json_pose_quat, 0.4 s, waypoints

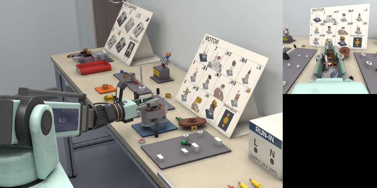R 585 450 100, 99 17 0, 17 -99 0, 21. Base. Camera -27 -997 729, 34 87 -36, 92 -39 -6
{"arm": {"position": [0.585, 0.450, 0.100], "rotation": [0.059, -0.705, -0.062, -0.704], "gripper": 0.021}, "base": [0.000, 0.000, 0.000]}

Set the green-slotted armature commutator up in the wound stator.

{"arm": {"position": [0.585, 0.450, 0.095], "gripper": 0.000}}
